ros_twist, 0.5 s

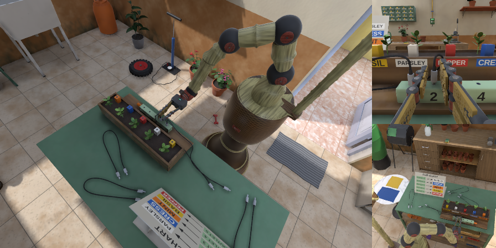R 552 -328 82, 99 13 2, 13 -99 4, 24. Base. Camera 908 141 920, -43 -34 -84, -73 68 9

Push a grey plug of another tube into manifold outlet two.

twist: {linear: {x: 0.002, y: 0.002, z: 0.004}, angular: {x: 0.00, y: 0.00, z: 0.00}}
gripper: {position: 0.000}
cmd_vel: {linear: {x: 0.000, y: 0.000}, angular: {z: 0.000}}
